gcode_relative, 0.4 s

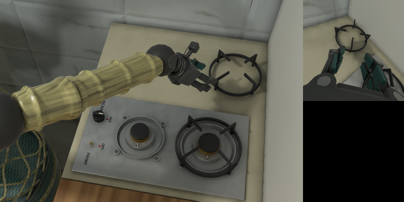R 890 171 121, 50 45 -74, 68 -74 1, 56. Camera 923 -630 1156, -14 54 -83, 97 24 0

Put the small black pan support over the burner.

G91 G1 X48.4 Y61.4 Z-11.0 A0.9 B-0.6 C6.1 S55.7
